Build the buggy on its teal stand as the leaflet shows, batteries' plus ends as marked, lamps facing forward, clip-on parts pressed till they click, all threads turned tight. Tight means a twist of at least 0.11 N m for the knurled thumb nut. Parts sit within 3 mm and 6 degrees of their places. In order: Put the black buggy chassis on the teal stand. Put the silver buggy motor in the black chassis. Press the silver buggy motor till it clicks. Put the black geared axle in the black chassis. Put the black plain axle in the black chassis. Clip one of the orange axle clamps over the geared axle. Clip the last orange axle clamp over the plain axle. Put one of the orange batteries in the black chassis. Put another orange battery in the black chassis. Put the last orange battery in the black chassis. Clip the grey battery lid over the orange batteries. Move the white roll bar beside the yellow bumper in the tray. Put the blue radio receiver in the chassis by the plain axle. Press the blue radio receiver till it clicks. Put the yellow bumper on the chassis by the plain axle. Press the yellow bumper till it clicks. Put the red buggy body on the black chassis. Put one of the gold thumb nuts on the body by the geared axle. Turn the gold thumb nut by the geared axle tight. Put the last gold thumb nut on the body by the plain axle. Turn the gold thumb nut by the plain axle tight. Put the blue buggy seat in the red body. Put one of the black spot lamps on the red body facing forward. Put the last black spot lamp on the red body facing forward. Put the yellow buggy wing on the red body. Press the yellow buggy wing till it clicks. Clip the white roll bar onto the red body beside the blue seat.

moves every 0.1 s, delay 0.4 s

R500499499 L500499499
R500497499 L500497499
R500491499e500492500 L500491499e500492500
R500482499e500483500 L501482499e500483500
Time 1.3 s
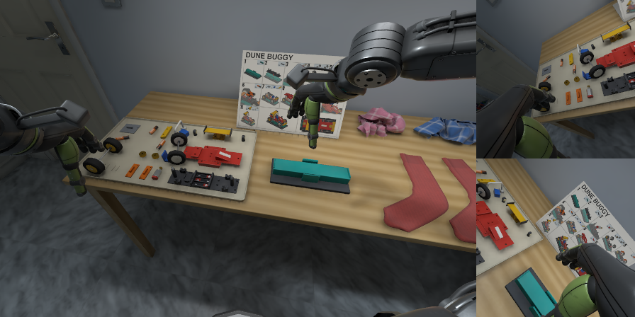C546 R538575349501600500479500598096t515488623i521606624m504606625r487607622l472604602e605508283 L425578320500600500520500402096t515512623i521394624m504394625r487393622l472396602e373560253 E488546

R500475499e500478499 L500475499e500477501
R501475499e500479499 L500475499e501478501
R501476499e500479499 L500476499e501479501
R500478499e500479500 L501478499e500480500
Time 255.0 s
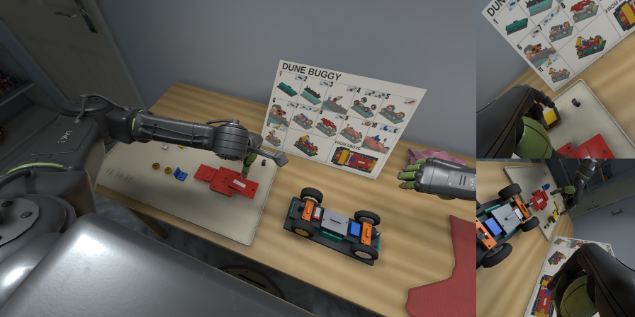C555 R603616308495591542405483527000t521544580i517548624m506543575r490540566l478539560e628574210 L503629341497600500460499408058t515503624i515404626m506456574r490460566l479461560e419575324 E522555

R483511488490488508500 L457504529503500504500e476486486
R482512487490488507500 L456505529503499504500e477489485
R482512488490487506500 L456505529502499505500
R482511488489488506500 L456505529502500505500
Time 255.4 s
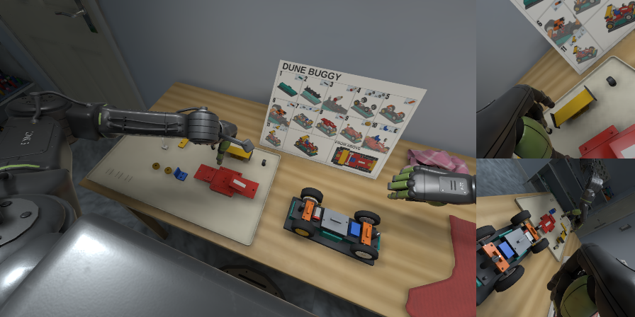C555 R595621302477593527405473513000t521544580i517548624m506543575r490540566l478539560e627578215 L485631354489599503460498408058t515503624i515404626m506456574r490460566l479461560e405569318 E522555

R483512488489488506500 L457505529502500504500
R483513488489488505500 L459506527502500504500
R483514489489488505500 L462506524502500504500
R486516491490490504500 L472508518502500503500
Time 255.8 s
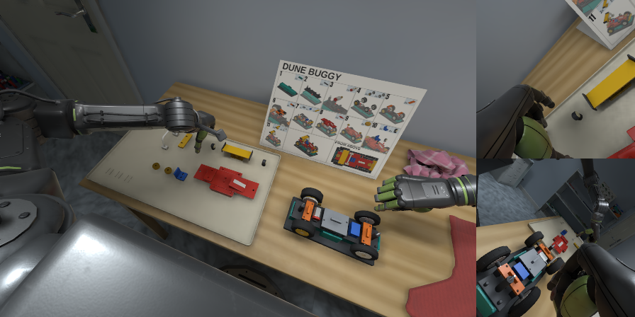C555 R588626297465593507406465500000t521544580i517548624m506543575r490540566l478539560e624583223 L466634368483598506461499408058t515503624i515404626m506456574r490460566l479461560e397565312 E522555

R490516494493492503500 L482510512501500502500
R495510496496495501500 L492507505501500501500
hold
hold
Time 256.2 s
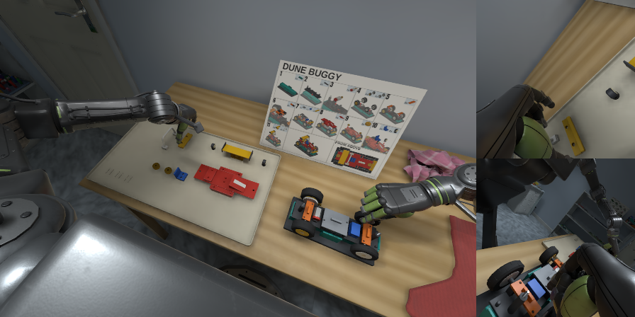C555 R582632292459591489410458492000t521544580i517548624m506543575r490540566l478539560e620588231 L453637377478597508461499408058t515503624i515404626m506456574r490460566l479461560e393563308 E522555

L500498498
hold
hold
R501500499 L501499499
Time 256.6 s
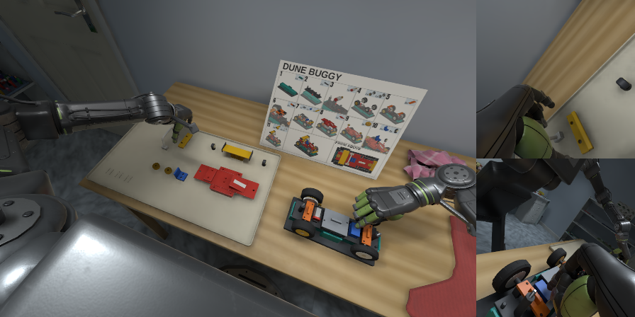C555 R580635291459590484410457489000t521544580i517548624m506543575r490540566l478539560e619590233 L450639378478597509461499408058t515503624i515404626m506456574r490460566l479461560e393564308 E522555

hold
R501500499
hold
hold
hold
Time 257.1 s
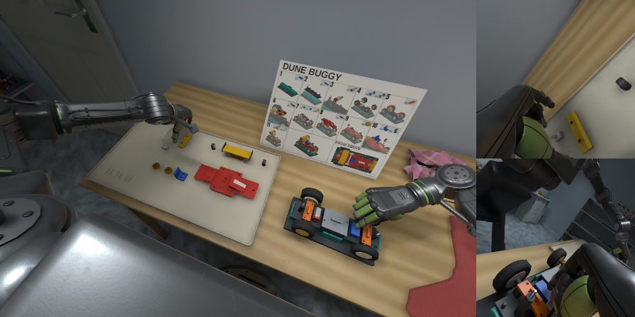C555 R580635291459590484410457489000t521544580i517548624m506543575r490540566l478539560e619590233 L451639378478597509461499408058t515503624i515404626m506456574r490460566l479461560e393564308 E522555

R500501499
R500504498501500501500 L501500499
R500506498 L502507499
R500506498 L502515499
R500507499 L502519499
R500509498 L502519499
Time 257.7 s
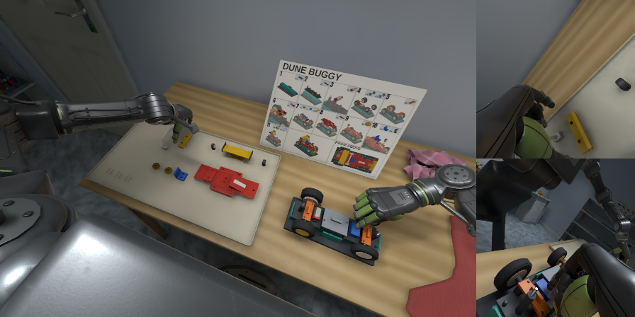C555 R581636291458590485411457489000t521544580i517548624m506543575r490540566l478539560e619590233 L451639378478597509461499408058t515503624i515404626m506456574r490460566l479461560e393564308 E522555

R500511498 L501514500501500501500
R500514498 L501510500
R500516498 L500507500e503500503
R499518497i501497499 L501507499
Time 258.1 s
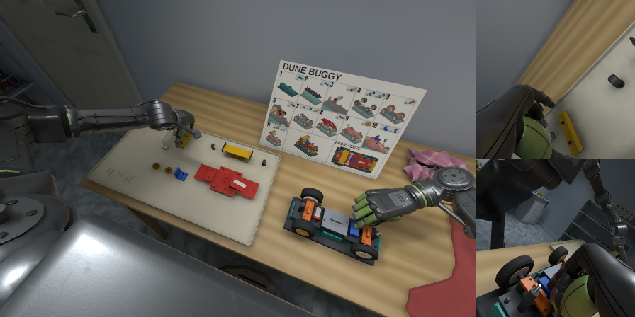C555 R581637292457589485411456489000t521544580i517550625m506543575r490540566l478539560e618591234 L452647378478597509461499408058t515503624i515404626m506456574r490460566l479461560e396567310 E522555

R498518497i501495498 L501504500
Rt500499501
Ri500495499
Ri501492498 Lt500495500i500504500
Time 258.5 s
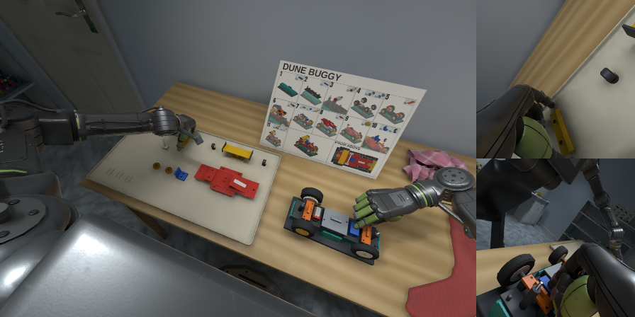C555 R582638292457589486411455489000t521545580i517552626m506543575r490540566l478539560e618591235 L452651379477597510461500408058t515503624i515404626m506456574r490460566l479461560e398569312 E522555

hold
Ri501492497 Li500504500
Ri501491497 Lt500496500i500504500
Lt500496500i500504500
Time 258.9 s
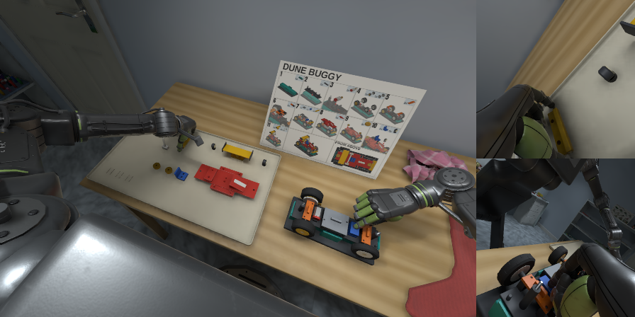C555 R582638292456589485412455488000t521544581i517552626m506543575r490540566l478539560e618591235 L452652379477597509461500408054t515500625i515406626m506456574r490460566l479461560e398569312 E522555

Ri501492497 Lt500496500i500504500
Rt500500499i501491497 Lt500496500i500504500
Ri502490497 Lt500497500
Lt500491500i501509500m500500498r500500498l500499498
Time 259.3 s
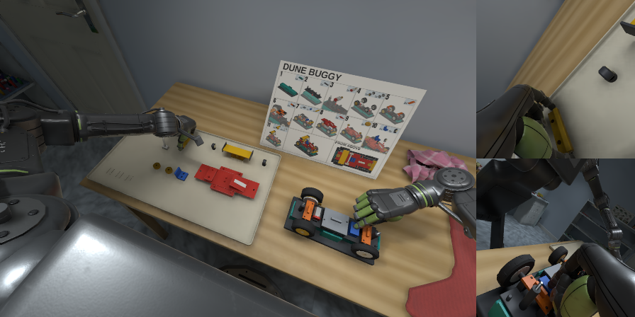C555 R582638292456589485412455488000t521544581i517551625m506543575r490540566l478539560e618591235 L452652379477597510461500408048t515496625i515410625m506456574r490460566l479461560e398569312 E522555

R500518497i502490496 Lt500484500i501516500m500500497r500500497l501500497
R500517496 Lt501482499i502517500m500500497
R499513496i501487495 L502497500t501481499i501519499m500500497r500500497l501499497
R499509496i501489496 L502493500m500500497r500500497l501500497
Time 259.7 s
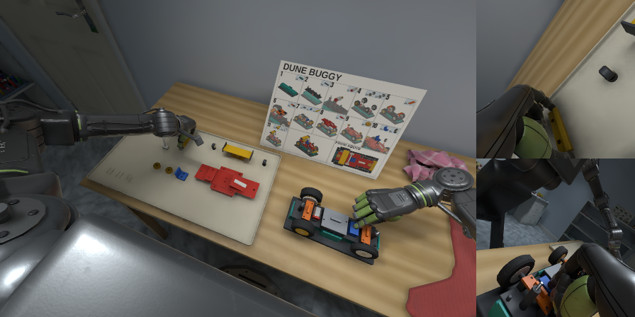C555 R582638292456589486412455488000t521544580i517551626m506543575r490540566l478539560e618591235 L452652379477597509461500408046t515494624i515411625m506456573r490459565l479461559e398569312 E522555

R500504497i502488496 L501488500m500500497
R500499497i502488496e503496498 L501483500m500500497r500500497l500500498
R500495498i502487495e504494499 L501478499
R501492499499500498500i502489496 L500476499m500500497r500499497l500500498
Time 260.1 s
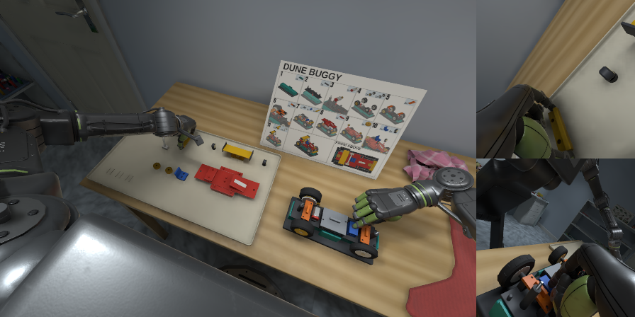C555 R581637292457589485412455489000t521544580i517552626m506543575r490540566l478539560e618591234 L452651378477597509461500408044t515493625i515412625m506456569r490460562l479460555e398568311 E522555

R500493499i501495498 L500484498
Rt500501500i500502501 Lm500500497r499499498l500499498
Ri499502501
Ri499502501
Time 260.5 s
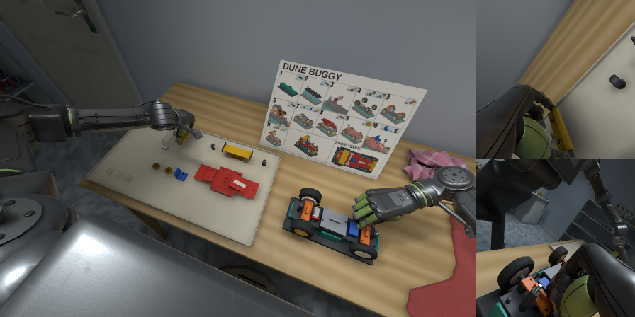C555 R581635291459590484410457489000t521543581i518541622m506543575r490540566l478539560e619589233 L451641378477597510461500408044t515493625i514412625m506456566r491459558l479461553e395565309 E522555

Ri499502501 Lm500499499r500499499l500499499
Ri500502501
R501495501502503501500i500503501
R503488505504508501500
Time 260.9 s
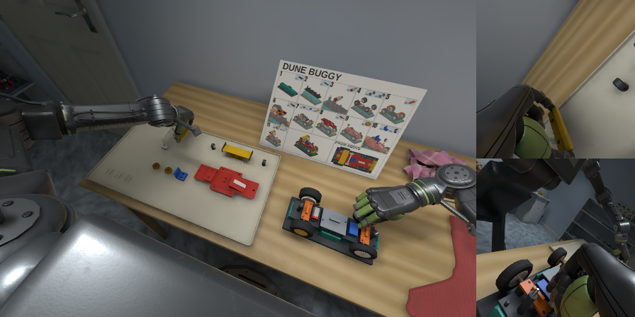C555 R581635291459590484410457489000t521544580i518545623m506543575r490540566l478539560e619589233 L451641378477597509461499408044t515493625i514412625m506456563r490458557l479459551e394565309 E522555

R505483509505513501500
R506482512506515500500
R507483514507516500500
R506484515507516500500
R506484514507516500500
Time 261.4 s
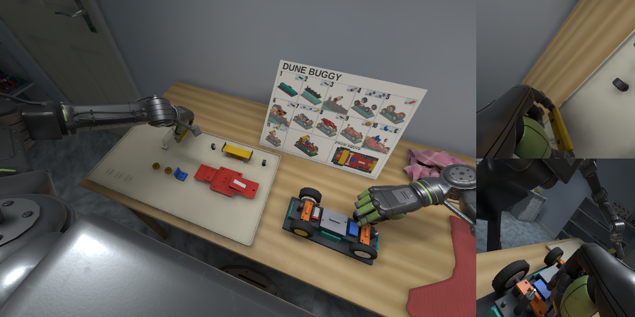C555 R581632293457590491410457495000t521544580i518547624m506543575r490540566l478539560e621588229 L452641378477597509461499408045t515493625i514412625m506455563r490458556l478459551e394565309 E522555

R506484514507516499500
R506484514507516499500
R505484515507516499500
R505485515507516498500
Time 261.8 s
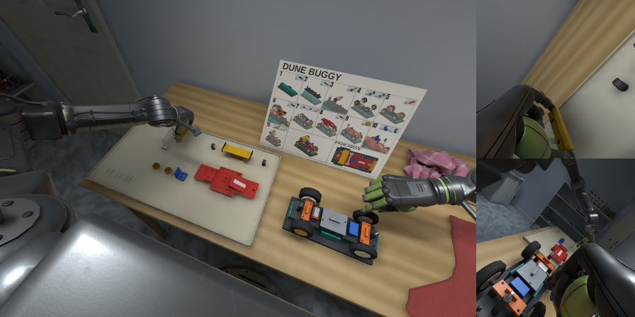C555 R584625301457590509411457512000t521544580i518548624m506543575r490540566l478539560e623585223 L451641378477597509461499408045t515493625i514412625m506455563r490458556l478459551e394565309 E522555

R505485515507516498500e504491488
R505486515506516497500
R505485515506516497500
R505486515506516497500
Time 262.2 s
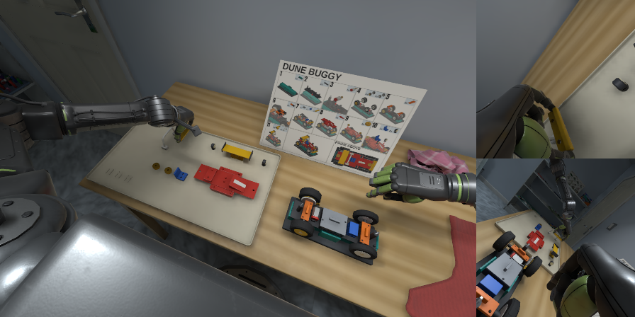C555 R587618309465589530415456530000t521544580i518548624m506543575r490540566l478539560e625583216 L451641378477597509461499408045t515493625i514412625m506455563r490458556l478459551e394565309 E522555

R505487516506516496500
R503490513505512497500
hold
hold
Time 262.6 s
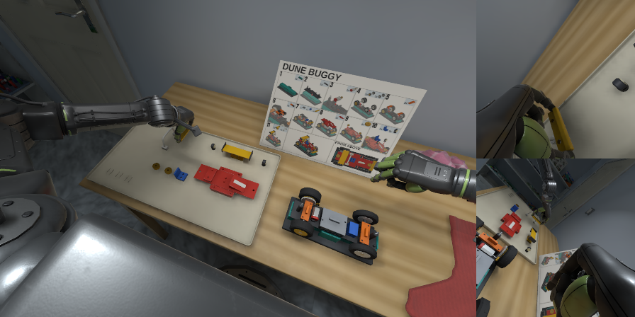C555 R589613316476587543421457544000t521544580i518548624m506543575r490540566l478539560e626579212 L451641378477597509461499408045t515493625i514412625m506455563r490458556l478459551e394565309 E522555

R500499499501500500500
Lt499482499r500499499l500499500
hold
hold
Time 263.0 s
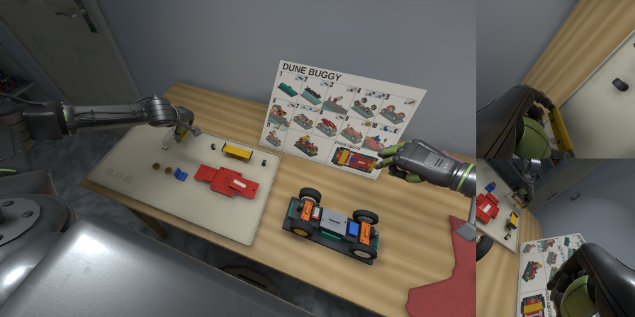C555 R591610320485586550427457553000t521544580i518548624m506543575r490540566l478539560e627578212 L452641378477597509461499408045t515493625i514412625m506455563r490458556l478459551e395565309 E522555

hold
R500500498
hold
hold
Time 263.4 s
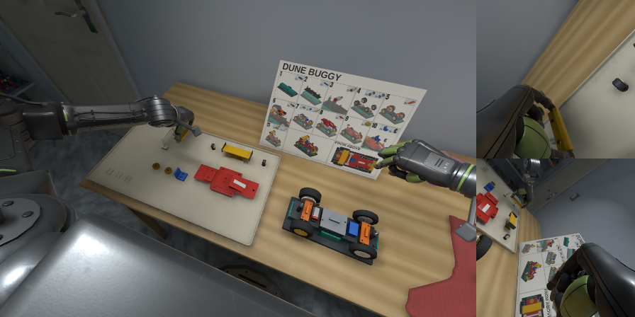C555 R591610321485585550427456552000t521544580i518548624m506543575r490540566l478539560e627578212 L452641378477597509461499408045t514493624i514412625m506455563r490457556l478458551e394565310 E522555

hold
L500484499t502482499
L500472499
L500477499
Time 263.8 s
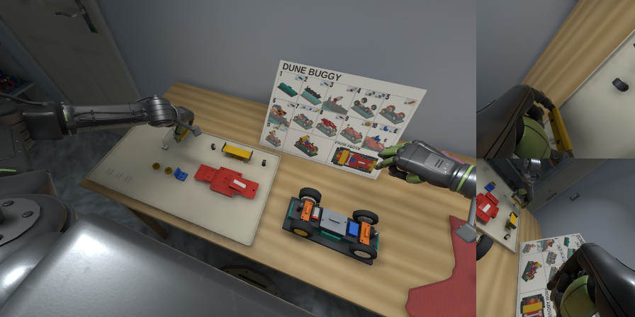C555 R591610320485585550427456552000t521544580i518548624m506543575r490540566l478539560e627578211 L452641378477597509461499408045t514493624i514412625m506455563r490457556l478458551e394565309 E522555

hold
hold
L500499500
hold
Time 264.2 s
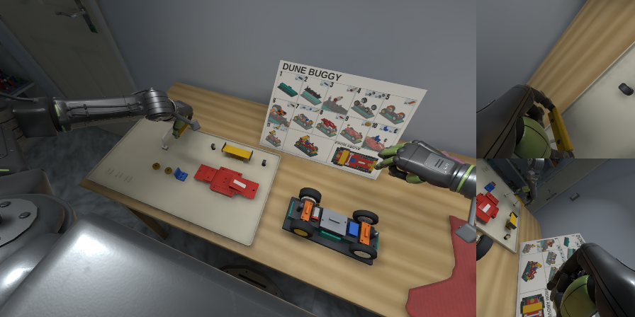C555 R591610320485585550427456552000t521544580i518548624m506543575r490540566l478539560e627578212 L451634378477597509461500408045t515493625i514412625m506455563r490457556l478458551e393562308 E522555

B497493500
B493482500
L502497497500500500500 B488469501
B484458501
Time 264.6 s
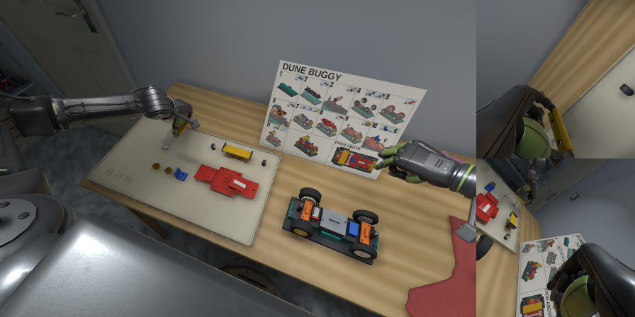C555 R591610320485585550427456552000t521544580i518548624m506543575r490540566l478539560e627578211 L451634378477597509461499408045t515493625i514412625m506455563r490457556l478458551e393562308 E522555

B480449501
B478444500
B477442500
B477443501
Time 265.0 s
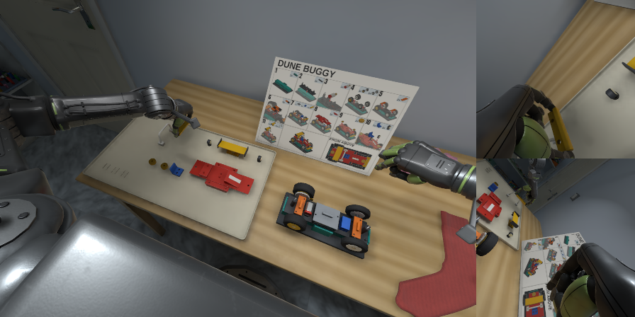C555 R592610319485585550427457552000t521544580i518548624m506543575r490540566l478539560e626578212 L453634377477597509461499408045t515493625i514412625m506455563r490457556l478458551e392562309 E522555

B479447501
B482455501
B486465500
B491476500
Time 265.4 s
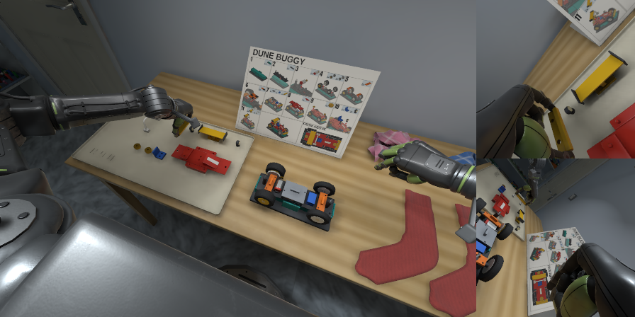C555 R591610320485585550427456552000t521544580i518548624m506543575r490540566l478539560e624578214 L451634378477597509461499408045t515493625i514412625m506455563r490457556l478458551e390562311 E522555

B496489500
hold
hold
R498498500
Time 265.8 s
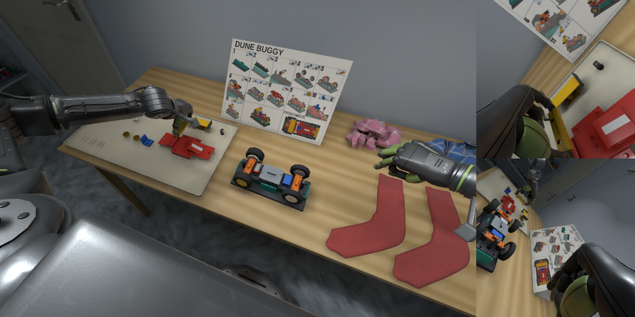C555 R590610321485585550427456552000t521544580i518548624m506543575r490540566l478539560e625578214 L451633379477597509461499408045t515493625i514412625m506455563r490457556l478458551e391562310 E522555

hold
hold
hold
hold
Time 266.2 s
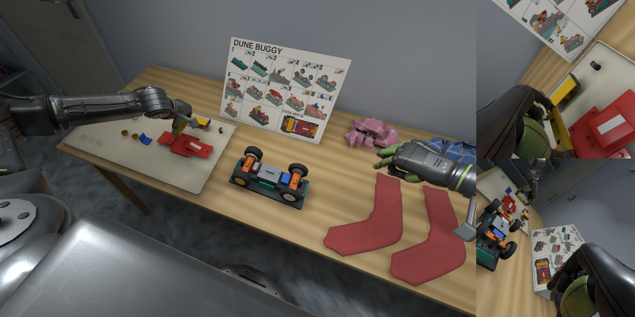C555 R591610320485585550427457552000t521544580i518548624m506543575r490540566l478539560e628578211 L452634378477597509461499408045t515493625i514412625m506455563r490457556l478458551e394562308 E522555

hold
hold
L511496493500500499500
L525493485
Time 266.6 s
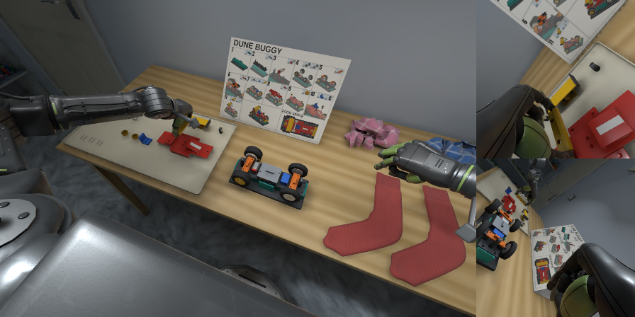C555 R591610320485585550427456552000t521544580i518548624m506543575r490540566l478539560e627578212 L451634378477597509461499408045t515493625i514412625m506455563r490457556l478458551e393562309 E522555

L537492479499500498500
L542492476
L544493475499500498500
L545493474498500498500e522506518
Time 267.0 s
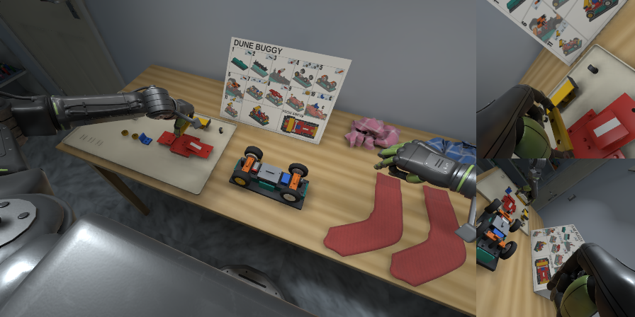C555 R591610320485585550427456552000t521544580i518548624m506543575r490540566l478539560e627578211 L457633375478597509461500408045t515493625i514412625m506455563r490457556l478458551e394563310 E522555

L545494474498500498500
L545493475499500498500
L545494474499501497500
L545494475499501497500
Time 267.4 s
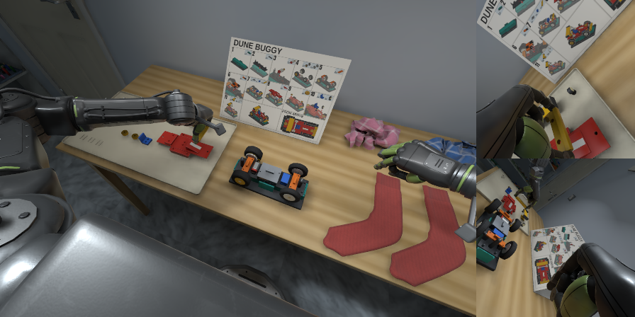C555 R591610320485585550427456552000t521544580i518548624m506543575r490540566l478539560e627578211 L478629364481598507461499408045t515493625i514412625m506455563r490457556l478458551e402566316 E522555

L544495475498500498500e538511516
L544495475498500498500e541509515
L544495474499500498500e542508513
L544496474499500497500e544509510
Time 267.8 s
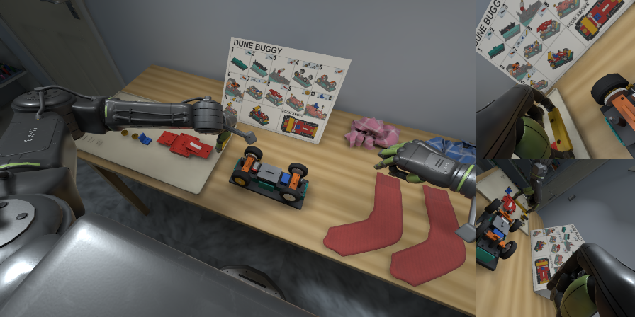C555 R591610320485585550427456552000t521544580i518548624m506543575r490540566l478539560e627578211 L495627354484599506460499408045t515493625i514412625m506455563r490457556l478458551e415571323 E522555

L545496475499500497500e545509508
L545496475499500498500e547509505
L544496475499500498500e547508502
L544497475499500497500e547506499
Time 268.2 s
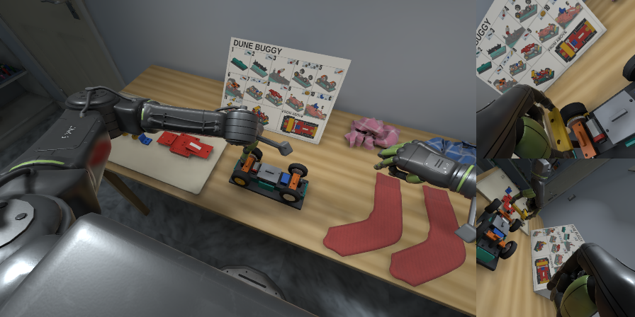C555 R591610320485585550427456552000t521544580i518548624m506543575r490540566l478539560e626578211 L514626343487599503460498408045t515493625i514412625m506455563r490457556l478458551e432575329 E522555

L544498475499501497500
L542499475499501497500
L537501478499500498500
L530504482499500498500
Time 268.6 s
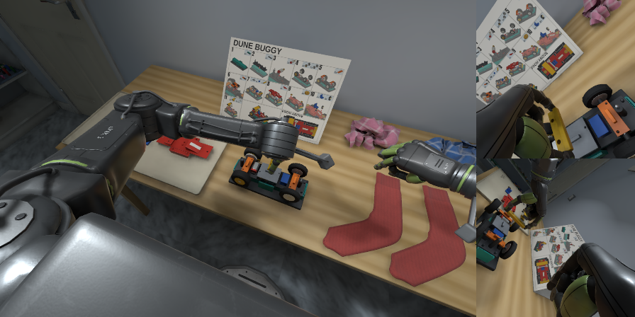C555 R590610320485585550427456552000t521544580i518548624m506543575r490540566l478539560e626578211 L533625333491600502460498408045t515493625i514412625m506455563r490457556l478458551e453578330 E522555

L520508488
L510512493
L503508497500500499500
hold
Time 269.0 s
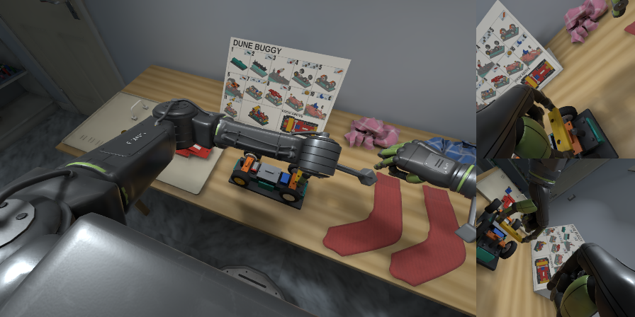C555 R590610320485585550427456552000t521544580i518548624m506543575r490540566l478539560e626578212 L550626323493600500460497409045t515493625i514412625m506455563r490457556l478458551e469581326 E522555

hold
hold
hold
hold
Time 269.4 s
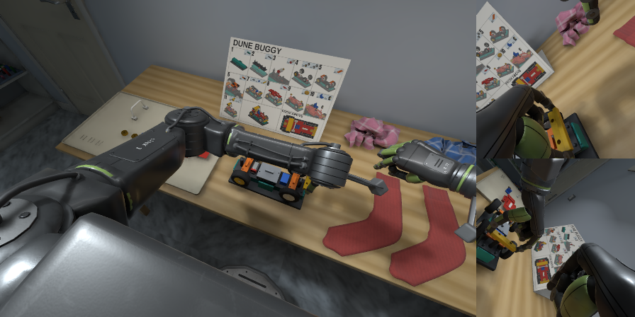C555 R590610320485585550427456552000t521544580i518548624m506543575r490540566l478539560e626578212 L553629322494600500460497409045t515493625i514412625m506455563r490457556l478458551e472583325 E522555

L498499500
L497499500
hold
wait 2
L499506499500500498500
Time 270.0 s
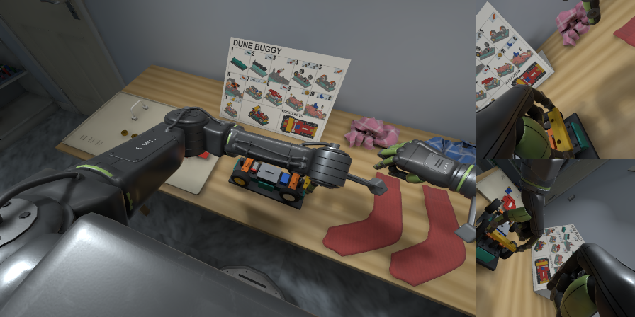C555 R590610320485585550427456552000t521544580i518548624m506543575r490540566l478539560e626578212 L553629322494600500459498409045t515493625i514412625m506455563r490457556l478458551e471583325 E522555

L499514499499499496500e495506499
L498518500498499496500
L499516500499500496500
L499511500
L498506500500500499500
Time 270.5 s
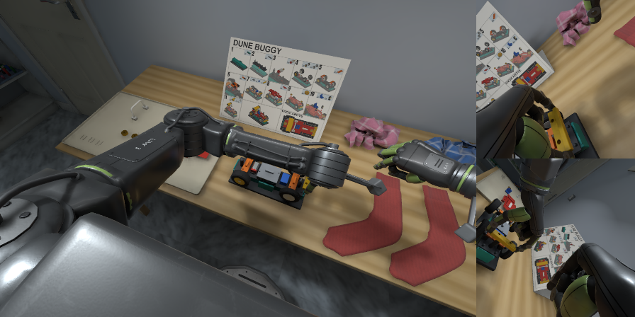C555 R590610320485585550427456552000t521544580i518548624m506543575r490540566l478539560e626578212 L553631322496600500460498409045t515493625i514412625m506455563r490457556l478458551e470585325 E522555

L497503500
L497503500
L498502500
hold
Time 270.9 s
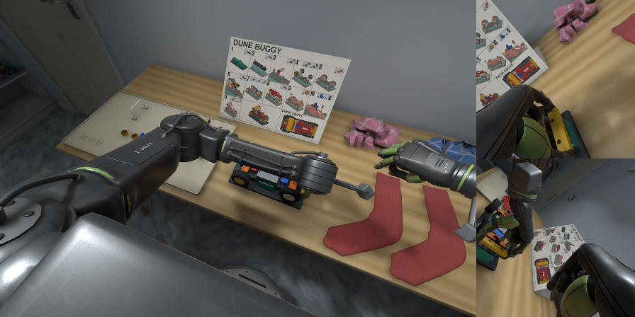C555 R590609320485585550427456552000t521544580i518548624m506543575r490540566l478539560e626578211 L553638322501600498460498408045t515493625i514412625m506455563r490457556l478458551e468587324 E522555

hold
hold
L501498498
L502496498
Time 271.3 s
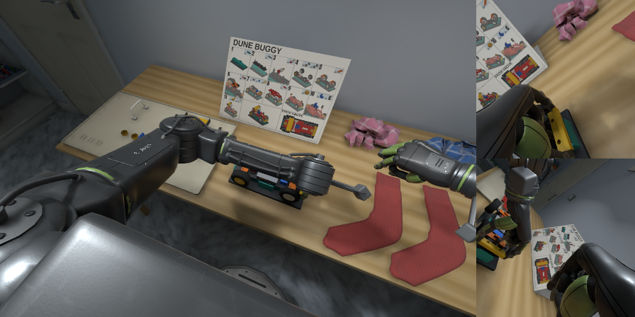C555 R590610320485585550427456552000t521544580i518548624m506543575r490540566l478539560e626578212 L552639322501600498460498408045t515493625i514412625m506455563r490457556l478458551e467588324 E522555

L502488498
L501480499
L500472499500500499500
L497467500e501485507
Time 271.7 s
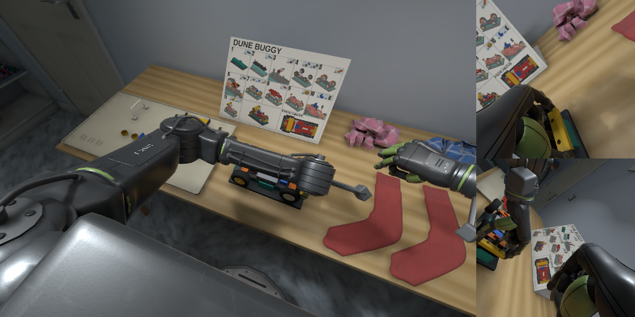C555 R590610320485585550427456552000t521544580i518548624m506543575r490540566l478539560e626578212 L553638322500600498460498408045t515493625i514412625m506455563r490457556l478458551e468588323 E522555

L488462502499500498500e491482510
L477461505498500497500e478483512
L463471507498500496500e463489511
L453484509499500496500
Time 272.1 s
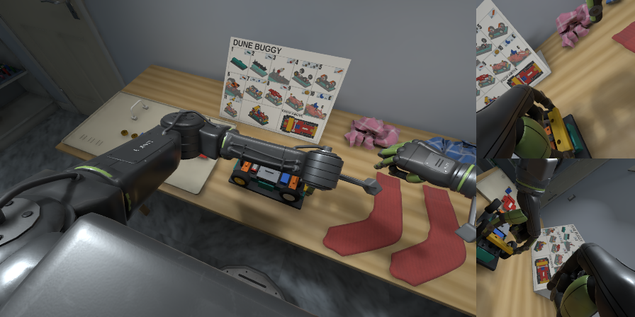C555 R590610320485585550427456552000t521544580i518548624m506543575r490540566l478539560e626578212 L553628321501600498460499408045t515493625i514412625m506455563r490457556l478458551e469584325 E522555

L448495510499500497500
L448502510498500497500
L449507510498500497500
L450510510499500497500e437495486
